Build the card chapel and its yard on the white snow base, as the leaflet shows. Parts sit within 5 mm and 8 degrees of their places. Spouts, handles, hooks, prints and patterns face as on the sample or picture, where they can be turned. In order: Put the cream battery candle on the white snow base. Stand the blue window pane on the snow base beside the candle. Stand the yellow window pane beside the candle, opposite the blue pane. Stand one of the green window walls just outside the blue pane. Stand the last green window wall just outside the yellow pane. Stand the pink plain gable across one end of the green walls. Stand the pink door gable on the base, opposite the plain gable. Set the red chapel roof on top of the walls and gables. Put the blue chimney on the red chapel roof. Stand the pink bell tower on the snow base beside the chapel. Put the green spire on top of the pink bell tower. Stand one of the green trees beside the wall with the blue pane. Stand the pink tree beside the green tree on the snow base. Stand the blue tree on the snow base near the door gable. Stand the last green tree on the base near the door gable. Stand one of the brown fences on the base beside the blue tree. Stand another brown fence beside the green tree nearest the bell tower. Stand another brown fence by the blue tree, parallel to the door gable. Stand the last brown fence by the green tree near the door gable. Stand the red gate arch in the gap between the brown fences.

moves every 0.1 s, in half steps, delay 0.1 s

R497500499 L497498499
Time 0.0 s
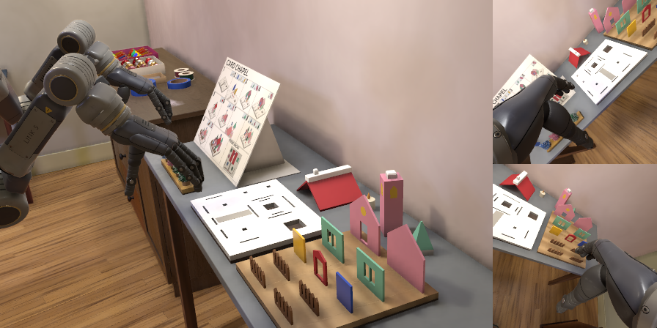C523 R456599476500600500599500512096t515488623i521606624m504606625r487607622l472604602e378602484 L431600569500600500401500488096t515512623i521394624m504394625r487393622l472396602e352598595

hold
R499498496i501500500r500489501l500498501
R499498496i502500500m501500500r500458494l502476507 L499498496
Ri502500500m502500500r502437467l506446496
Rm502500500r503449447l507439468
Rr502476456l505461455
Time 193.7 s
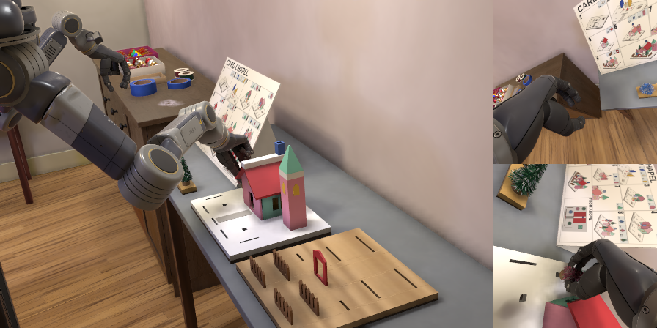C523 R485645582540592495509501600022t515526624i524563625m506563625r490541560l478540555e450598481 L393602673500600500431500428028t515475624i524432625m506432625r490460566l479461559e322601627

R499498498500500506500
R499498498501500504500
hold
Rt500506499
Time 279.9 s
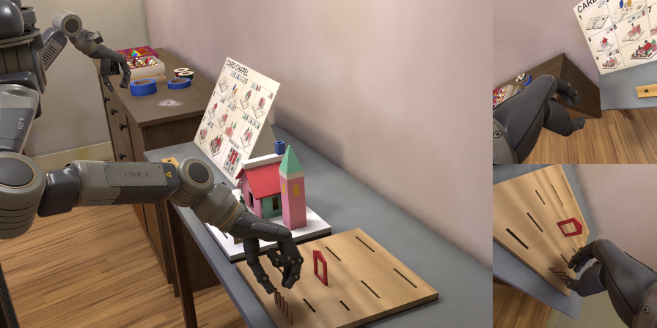C523 R502644460517588457593500536017t515531625i524563625m507563625r490540566l478539560e413575423 L393602672500600500431500428028t515475624i524432625m506432625r490460566l479461559e322601628

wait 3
R498498501
R496498501
hold
hold
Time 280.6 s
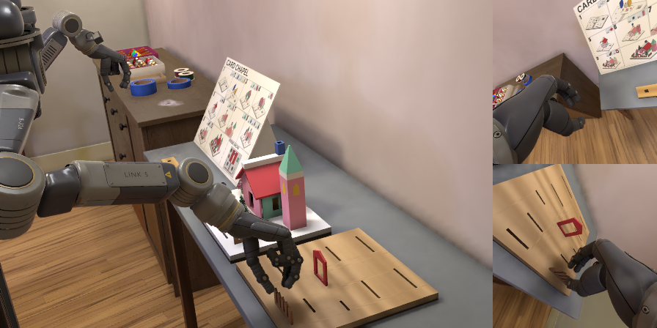C523 R502644461517588457593500536017t515531625i524563625m507563625r490540566l478539560e413575423 L393602672500600500431500428028t515475624i524432625m506432625r490460566l479461559e322601628

hold
R500512500
R500524500t500503500i500499500m499499500
R498528501t500502500i500498500m500498500
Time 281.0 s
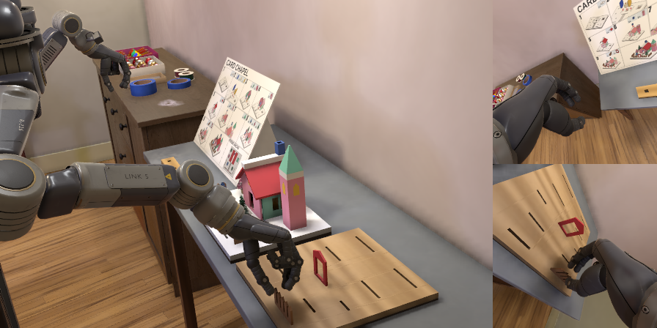C523 R502646461517588457593500536017t515531625i524563625m507563625r490540566l478539560e413576424 L393602672500600500431500428028t515475624i524432625m506432625r490460566l479461559e322601628

R497526499m500498500
R497516499m500499500
hold
hold
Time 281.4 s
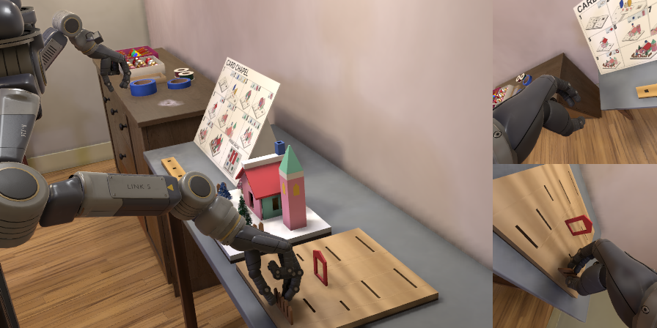C523 R502650461517588457593500536013t515533625i524561625m506561625r490540566l478539560e412579425 L393602672500600500431500428028t515475624i524432625m506432625r490460566l479461559e322601628

R498500501501500502500t500505500i500496500m500495500
Rt500506500i500495500
Rt500506500i500495500m500494500
Rt500506500i500494500m500494500
R497498499t499505500i500494500m500494500
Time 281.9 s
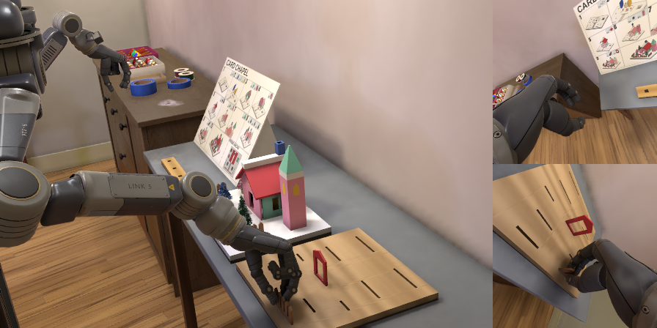C523 R502650461516589457593501536003t516538625i524556626m506556626r490540566l478539560e413579425 L393602672500600500431500428028t515475624i524432625m506432625r490460566l479461559e322601628

Rt500506498i499498499m500498499
Rt501512495i498497498m499497497r500500498l501501498
Rt502517493i498495497m499495496r500500497
Rm499493496l501500497
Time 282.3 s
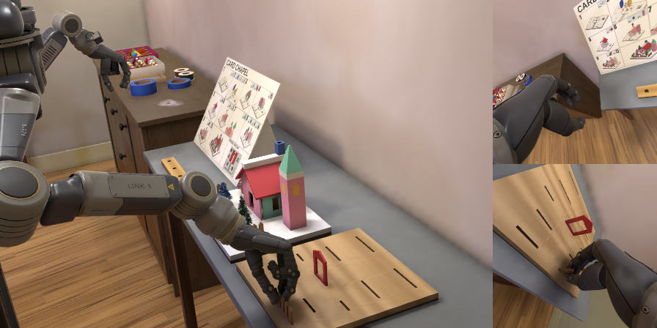C523 R502650461516589457593500536000t515539625i524554626m506554626r490540566l479539559e413579425 L393602672500600500431500428028t515475624i524432625m506432625r490460566l479461559e322601628

Ri499493497m500492496r500500497l501500497
R497492499t501515495r500500497
R498484501r500500497l500500498
R500474500r500500497l500500498
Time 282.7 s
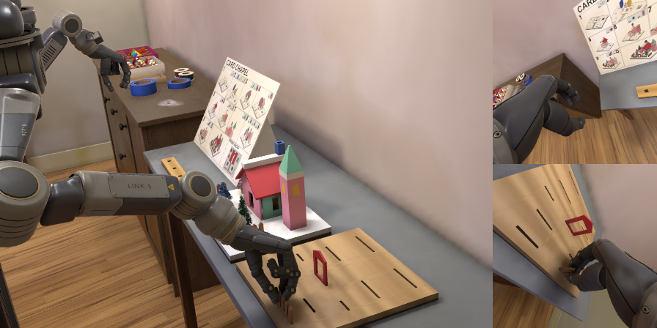C523 R502650461516589457593500536000t515541624i524554625m507555625r490540562l479540556e412579425 L393602672500600500431500428028t515475624i524432625m506432625r490460566l479461559e322601628

R500470500
R497474499r500501497l500501498
R497480499e502484495
Re503488497
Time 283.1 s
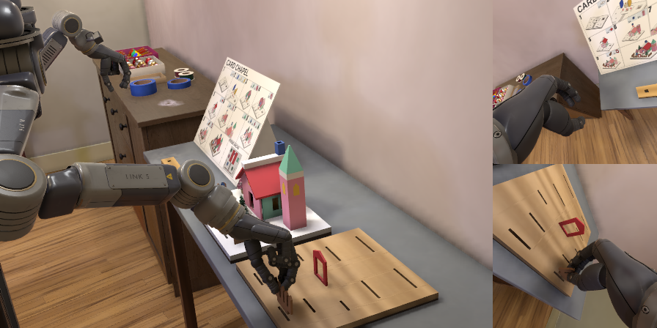C523 R502644461516589457593500536000t515541625i524554625m507555625r490540559l479540553e413575424 L393602672500600500431500428028t515475624i524432625m506432625r490460566l479461559e322601628

Rr500501499l500501499
hold
hold
R493496509501500496500r499501499l500501499
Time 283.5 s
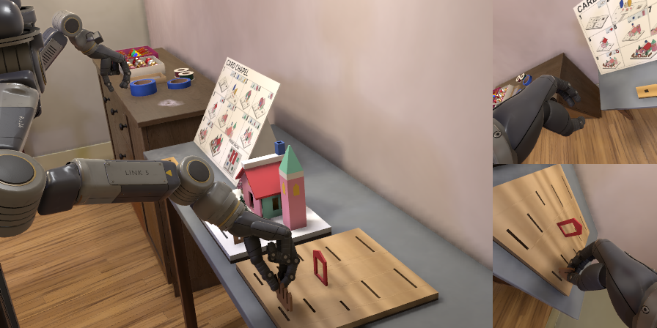C523 R502643461516589457593500536000t515541625i524554625m507555625r490541557l478541552e413574423 L393602672500600500431500428028t515475624i524432625m506432625r490460566l479461559e322601628

R487494522500500489500
R478490544499500481500
R468486565499500475500
R460480583500500472500e474558527
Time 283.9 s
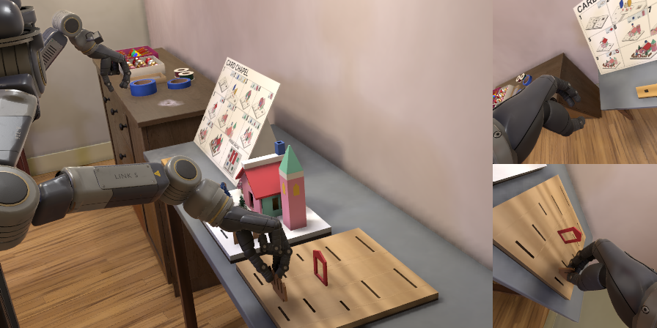C523 R499642468525587457593491536000t515541625i524554625m507555625r490542556l478542551e409580425 L393602672500600500431500428028t515475624i524432625m506432625r490460566l479461559e322601628

R457476592502500476500e509528518
R459476596505498483500e532518518
R460478595509498490500e529530528
R460478594509498497500
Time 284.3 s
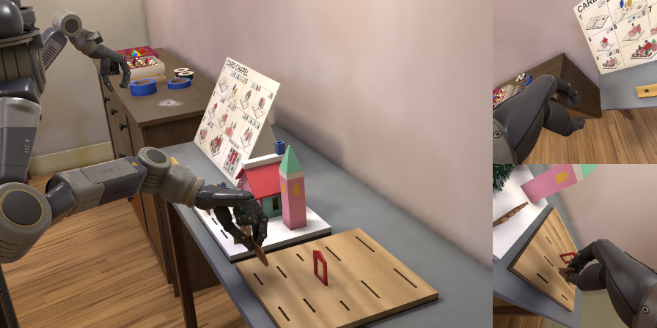C523 R491637489539583460590475536000t515541625i524554625m507555625r490542556l478542551e408589430 L393602672500600500431500428028t515475624i524432625m506432625r490460566l479461559e322601628

R458476594511498500500
R458476594510498505500
R462476593507500508500
R464476594504500516500
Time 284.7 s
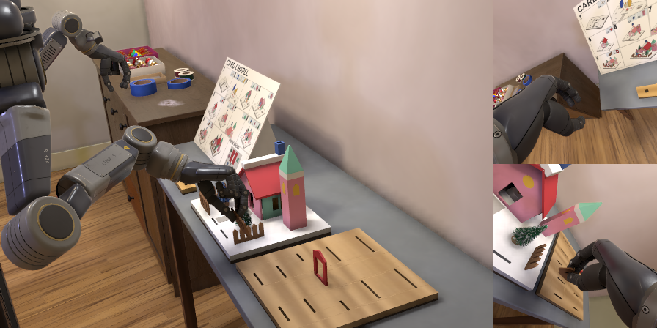C523 R482632510538586467590474535000t515541625i524554625m507555625r490542556l478542551e414599440 L393602672500600500431500428028t515475624i524432625m506432625r490460566l479461559e322601628

R464480594500498523500
R467504584496498529500
R472532570494500530500
R482554543496500518500e488522555
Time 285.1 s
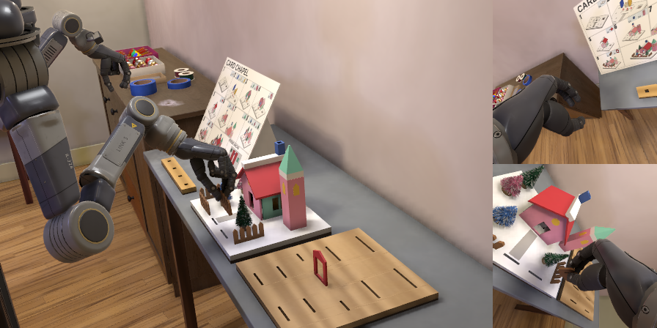C523 R475631529521591466593491536000t515541625i524554625m507555625r490542556l478542551e419613464 L393602673500600500431500428028t515475624i524432625m506432625r490460566l479461559e322601628

R490564519499498509500
R497552503
R499532498
R499514498
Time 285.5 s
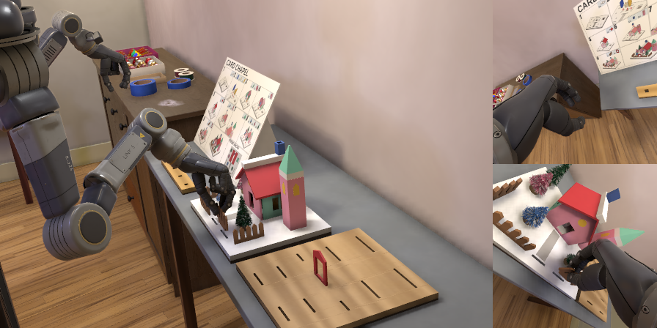C523 R473643533515592464593499536000t515541625i524554625m507555625r490542556l478542551e416616471 L393602672500600500431500428028t515475624i524432625m506432625r490460566l479461559e322601628

hold
Rt502515494r500501499
hold
hold
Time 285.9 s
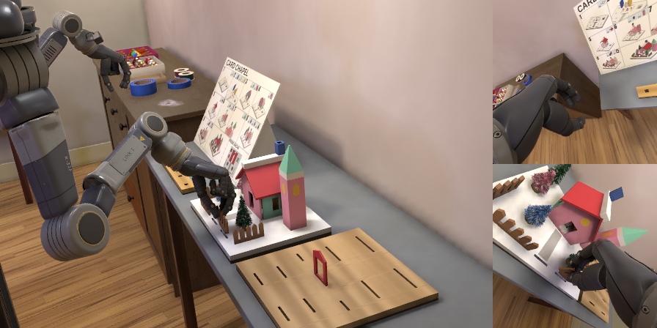C523 R473644534516592465593498536000t516541625i524554625m507555625r490543556l478542551e415616470 L393602673500600500431500428028t515475624i524432625m506432625r490460566l479461559e322601628

hold
hold
R501500497
hold
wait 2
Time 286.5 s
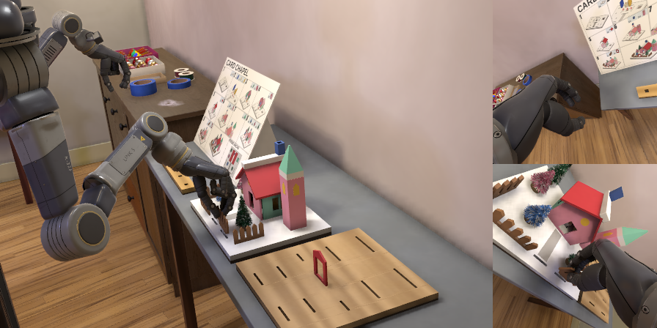C523 R473644534516592465593498536000t516541624i524555625m507555625r490543556l478542551e415616470 L393602673500600500431500428028t515475624i524432625m506432625r490460566l479461559e322601628

R499504496
R497508497500498500500
R499508496
R499506496
R499504498
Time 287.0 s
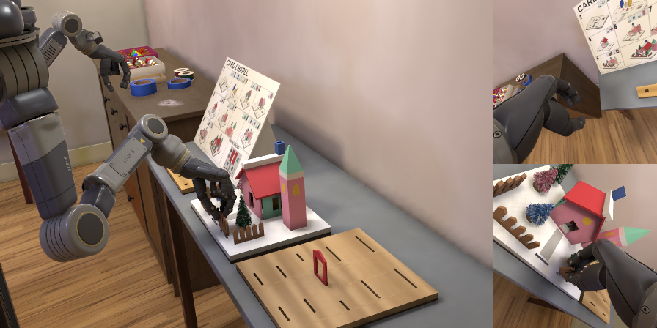C523 R473646533516592465593498537000t516541624i524555625m507555625r490543556l478542551e415616469 L393602673500600500431500428028t515475624i524432625m506432625r490460566l479461559e322601628

R499504498
R499506498
R499506498
R499504496
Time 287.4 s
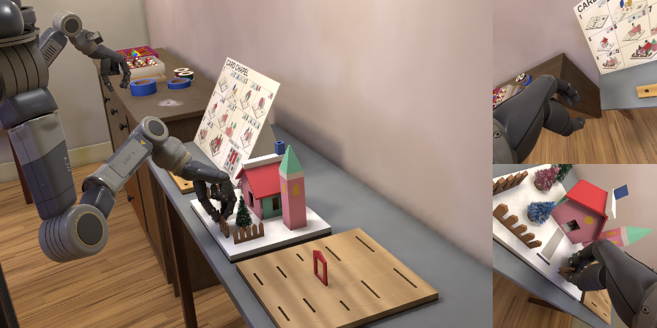C523 R473647533516592465593498537000t516541624i524555625m507554625r490543556l478542551e415616469 L393602673500600500431500428028t515475624i524432625m506432625r490460566l479461559e322601628

hold
R499502498497500497500
R498504501492500495500
R498506501492500496500
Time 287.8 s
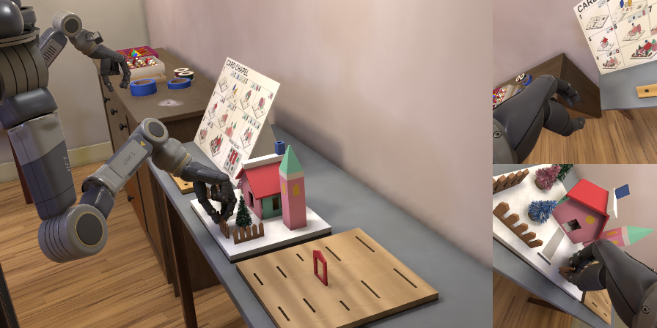C523 R473647533517592464593498537000t516541624i524555625m507554625r490543556l478542551e415616469 L393602673500600500431500428028t515475624i524432625m506432625r490460566l479461559e322601628

R498506501496500499500
R498504501
hold
hold
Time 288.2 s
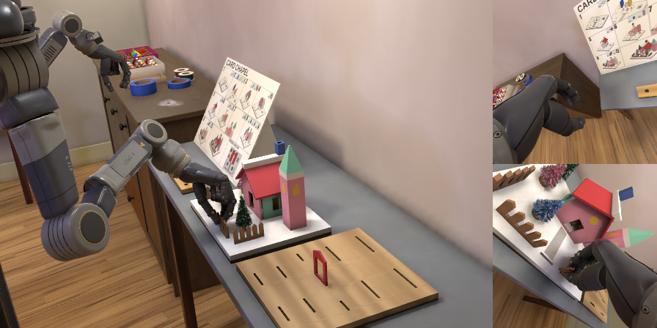C523 R473648534518590460593498537000t516541624i524554625m507554625r490543556l478542551e415617471 L393602673500600500431500428028t515475624i524432625m506432625r490460566l479461559e322601628

R499504496
R499508496502500499500
R501510496
R501510496503498501500
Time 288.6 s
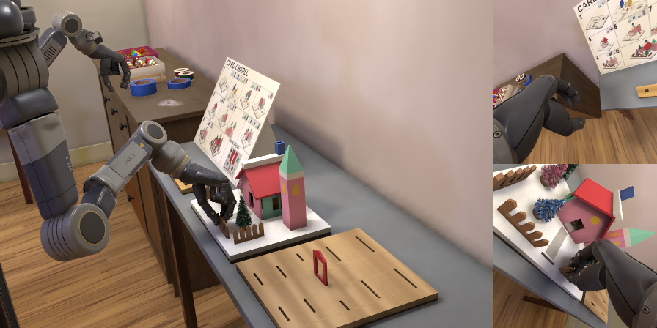C523 R472649534518590460593498537000t516541624i524554625m507554625r490543556l478542551e415616470 L393602673500600500431500428028t515475624i524432625m506432625r490460566l479461559e322601628

hold
R499504498503500501500
hold
hold
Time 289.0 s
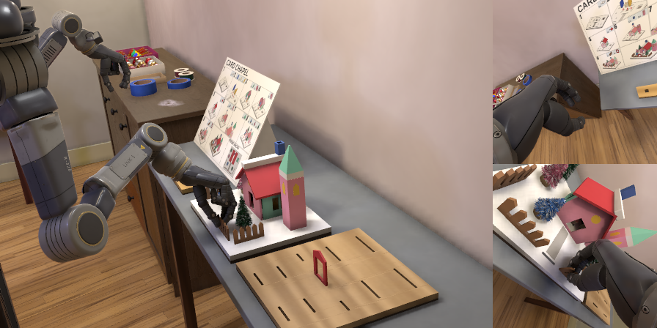C523 R473650534518591462593497538000t516541624i524554625m507554625r490543556l478542551e415616469 L393602673500600500431500428028t515475624i524432625m506432625r490460566l479461559e322601628

R499502498t501508497i499497499m499496498
R499498498t501500500i500500501m500499500
Rt500499500i500502500m500502500
R499498496t500498500i500503500m500503500
Rt500497500i500505500m500504500
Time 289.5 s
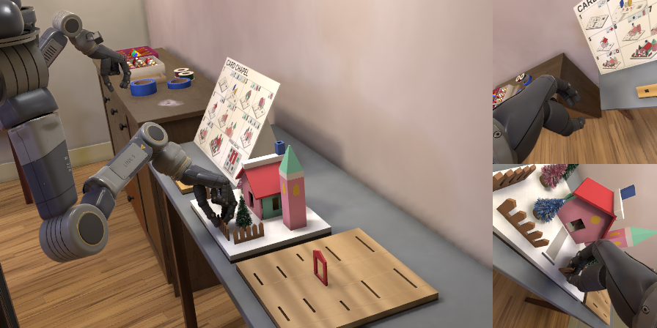C523 R473650534518591462593498538002t516538625i524556626m507555625r490543556l478542551e415616469 L393602673500600500431500428028t515475624i524432625m506432625r490460566l479461559e322601628

R499496498t500493500i500506500m500506500r500499502l500499501
Rt500494500i500503500m500504500r501497503l501498505
Rr500498506l500499503
Rr500499504l501498505
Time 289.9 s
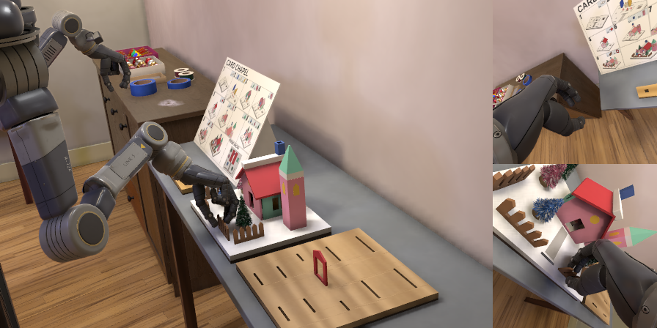C523 R473649534518591462593498538014t516533625i524561626m507561625r490541558l478541554e415616469 L393602673500600500431500428028t515475624i524432625m506432625r490460566l479461559e322601628

Rl500500503
R497496499r500500502l500500503
R497486499r500500502l500500502
R499472496r500500502
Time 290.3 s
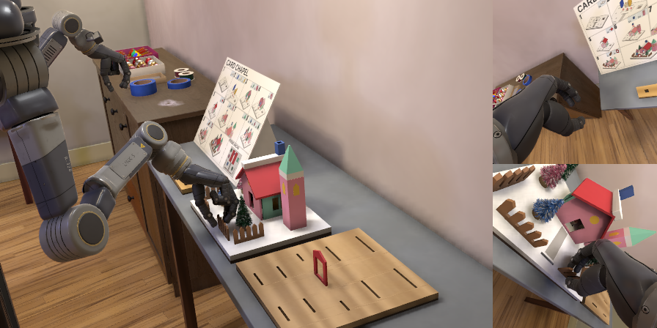C523 R473649534518591462593498538014t516532625i524561626m507561625r490540562l478540557e415616469 L393602673500600500431500428028t515475624i524432625m506432625r490460566l479461559e322601628

R501446496t499500500r500500502
R501422491t499499500i500502500m500502500r500500502l501500501
R502416471504500501500r500500502
R510424445508500504500t500499500e507490472
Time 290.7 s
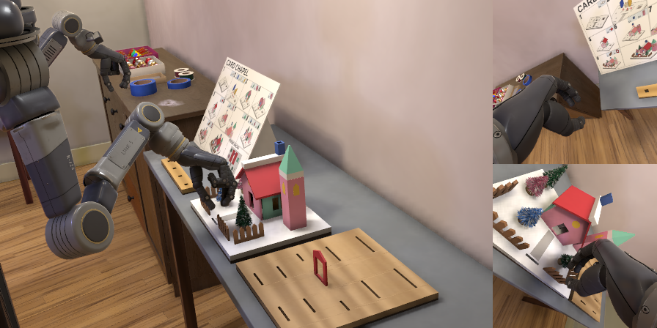C523 R473635532518591463592498538016t515532625i524562626m507562625r490540565l479540559e417616471 L393602673500600500431500428028t515475624i524432625m506432625r490460566l479461559e322601628

R521456424513502506500r500500501l500499501e500478436
R530490412515500507500e477474419
R543506408516500509500e453484434
R557508411516500509500e456488456
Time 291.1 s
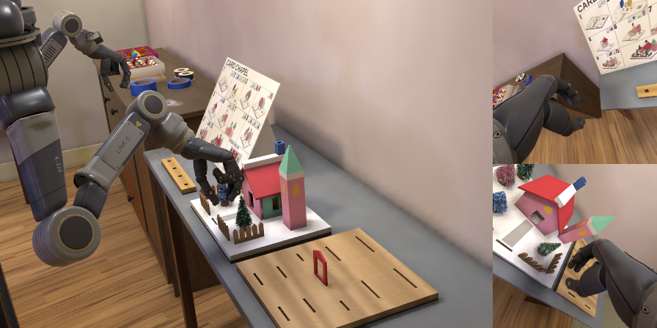C523 R478628516513595472593498538017t515531625i524563626m507563625r490540566l479539560e415612460 L393602672500600500431500428028t515475624i524432625m506432625r490460566l479461559e322601628

R568508413515502507500e477482461
R574508417517502506500e497478463
R577508421517500506500e512474464
R579508426517500506500e526470467
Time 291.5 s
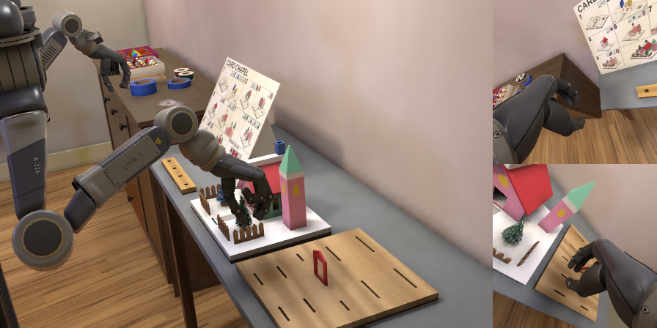C523 R493630498507598484593499537017t515531625i524563626m507563625r490540566l479539560e409609450 L393602673500600500431500428028t515475624i524432625m506432625r490460566l479461559e322601628

R584508433517500506500
R589506440515502505500
R588506451512502504500
R582510462512500504500
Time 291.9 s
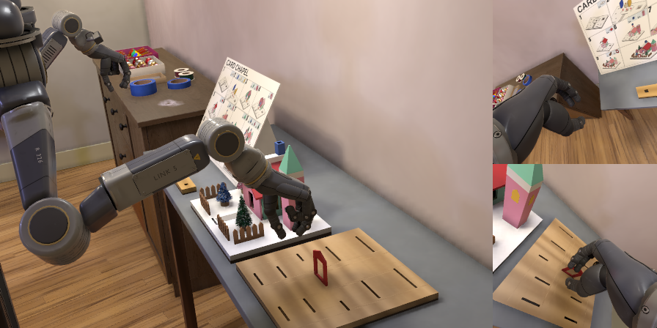C523 R512632484502600495593500536017t515531625i524563626m507563625r490540566l479539560e418601444 L393602672500600500431500428028t515475624i524432625m506432625r490460566l479461559e322601628

R557516475510500503500
R526522488
R505520496
hold
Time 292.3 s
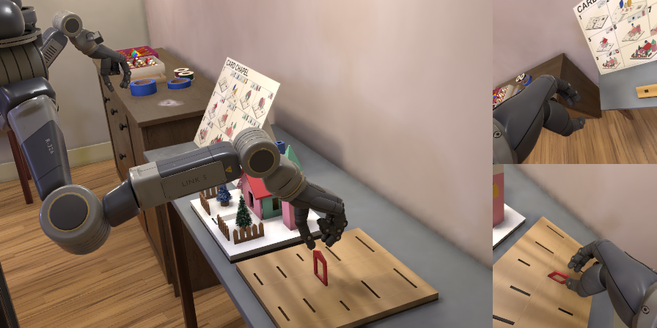C523 R523636480500600501593500536017t515531625i524563626m507563625r490540566l479539560e426597444 L393602672500600500431500428028t515475624i524432625m506432625r490460566l479461559e322601628

hold
hold
hold
hold
R496498501
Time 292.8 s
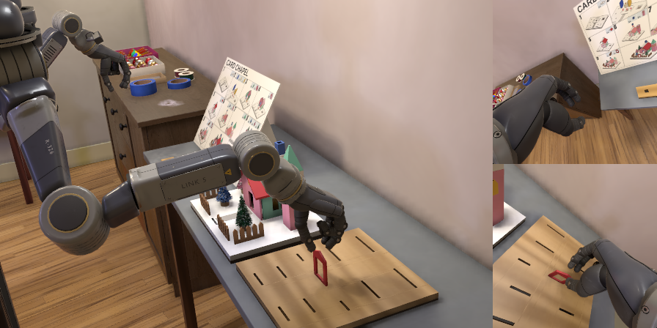C523 R523637480500600500593500536017t515531625i524563626m507563625r490540566l479539560e426598445 L393602672500600500431500428028t515475624i524432625m506432625r490460566l479461559e322601628

R497498503
hold
hold
R497512499
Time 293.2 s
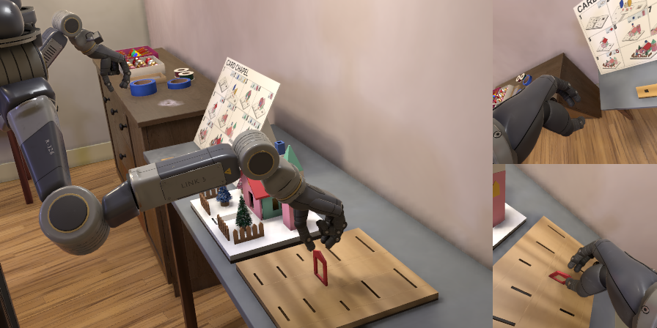C523 R523636480500600500593500536017t515531625i524563626m507563625r490540566l479539560e426598445 L393602672500600500431500428028t515475624i524432625m506432625r490460566l479461559e322601628

R497524499t500501500i500499500
R499528498t500506498i500497499m500498499r500500499l500500499e499502503
R498524501t500502500i500498500m500498500r500500501
R497514499t500504499i500498499r500500499
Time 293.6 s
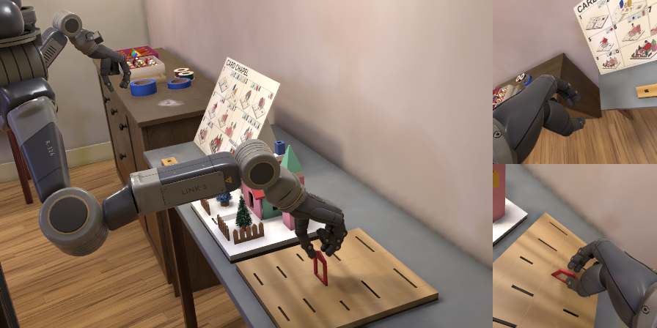C523 R523641480500600500593500536013t515534624i524561625m507562625r490540566l478539560e425599445 L393602672500600500431500428028t515475624i524432625m506432625r490460566l479461559e322601628

Rt501505499i499497499m499498499r500500497l501501498
Rt500499500i500501500m500499500r500500501l501500500
Rt500501501i500498501m500497501r500500501
Rt500501501m500497501r500500502
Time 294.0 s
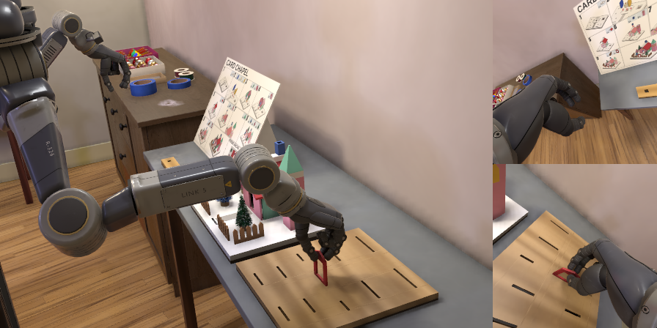C523 R523643480500600500593500536009t515536623i523560625m506560625r490540565l479539559e425599446 L393602672500600500431500428028t515475624i524432625m506432625r490460566l479461559e322601628

Ri500496500m500495500l500500501
Rt500504500i500494500m500494500
Rt500504500m500495500
Rt500502500i500494500m500497500
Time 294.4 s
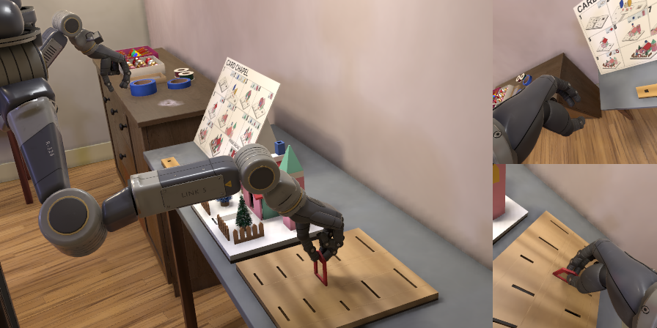C523 R523643480500600500593500536002t515538624i524555626m506555626r490540566l479539560e425599446 L393602672500600500431500428028t515475624i524432625m506432625r490460566l479461559e322601628

Rt500504499i500498499m500498499
Rt501508497i499497498m500497498r500500497l500500498
Ri499498498l501500497
Rt501510497i499496499m499495498r500500497
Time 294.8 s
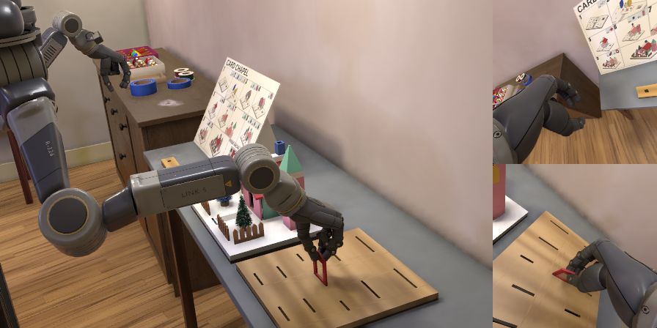C523 R523643480500600500593500536000t515539624i524554626m507554626r490540565l479539559e425599446 L393602672500600500431500428028t515475624i524432625m506432625r490460566l479461559e322601628

Rt500509498i499495499r500500497l501500497
Rr500500497
hold
Rr500500497l500501498
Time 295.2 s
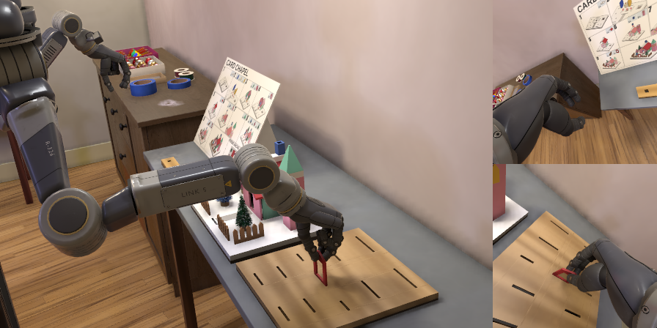C523 R523643480500600500593500536000t515539625i524554626m506554626r490540561l479539555e425599446 L393602672500600500431500428028t515475624i524432625m506432625r490460566l479461559e322601628

R499494498
R499486498
R500476500t501509497r500501499l500501499
R498470501
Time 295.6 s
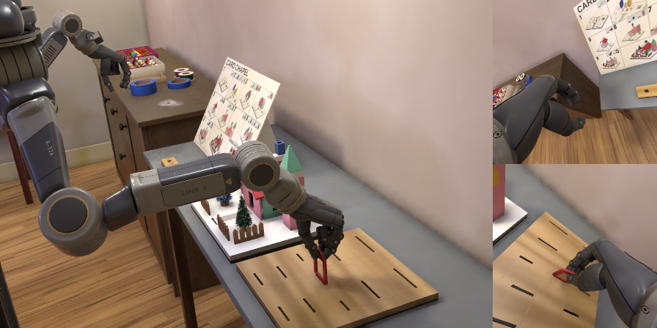C523 R523641480500600500593500536000t515539625i524554626m506554626r490540559l479540553e425599445 L393602672500600500431500428028t515475624i524432625m506432625r490460566l479461559e322601628

R497474499
R497480499r499501499l500501499
hold
hold
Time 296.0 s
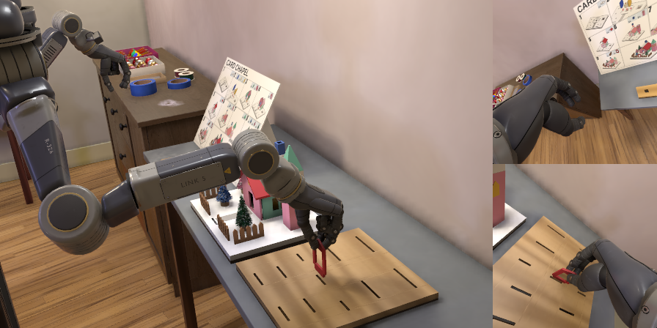C523 R523636480500600500593500536000t515539625i524554626m506554626r490541558l479541552e426597444 L393602672500600500431500428028t515475624i524432625m506432625r490460566l479461559e322601628

hold
R494488502
R487476505
R464474518
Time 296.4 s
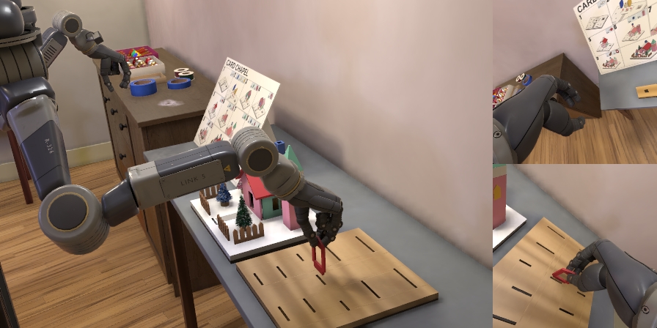C523 R522634480500600500593500536000t515539625i524554626m506554626r490541558l478542552e426597444 L393602672500600500431500428028t515475624i524432625m506432625r490460566l479461559e322601628

R438478533e464516496
R419482547497498499500e454526502
R412484556e453530511
R413486564e459530517
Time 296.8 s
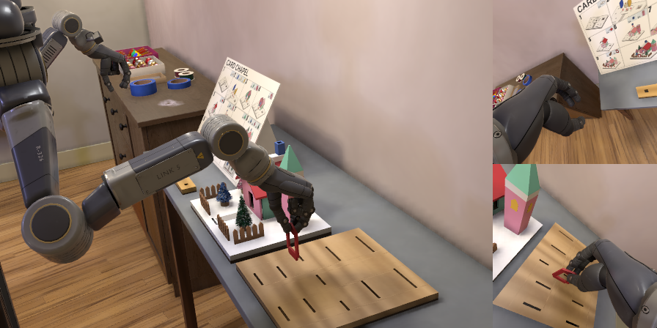C523 R508630488501600499593499536000t515539625i524554626m506554626r490541558l478542552e419600444 L393602672500600500431500428028t515475624i524432625m506432625r490460566l479461559e322601628

R418486566498500501500e467528521
R422486573497500499500e479526525
R426484578
R429484579498500501500
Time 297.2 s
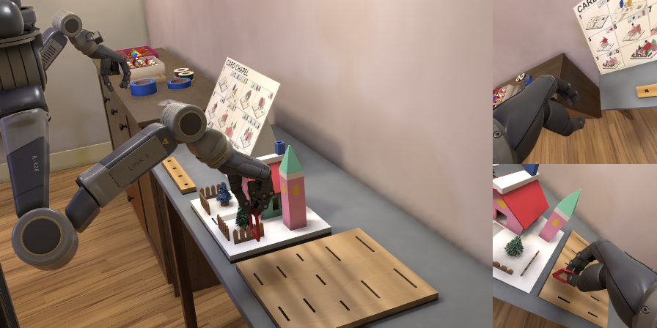C523 R491627504502600498593498536000t515539625i524554626m506554626r490541558l478542552e411607449 L393602672500600500431500428028t515475624i524432625m506432625r490460566l479461559e322601628

R431484580497498499500
R437484583497498499500
R439484584497500499500e540508539
R448484589497500499500e560502546
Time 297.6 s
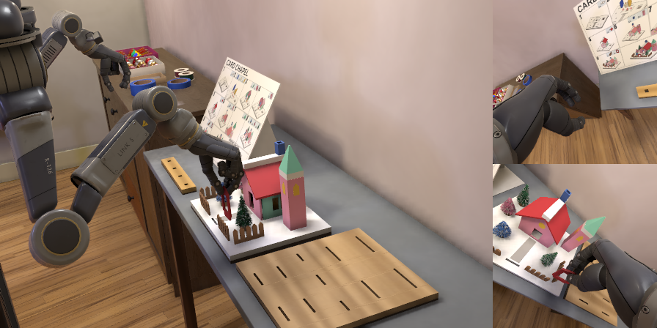C523 R477623522503600496593498537000t515539625i524554626m506554626r490541558l478542552e413611456 L393602672500600500431500428028t515475624i524432625m506432625r490460566l479461559e322601628

R457488592e567500556
R469510590498500501500e553500557
R480536578497498499500e529504549
R486556550e494510524
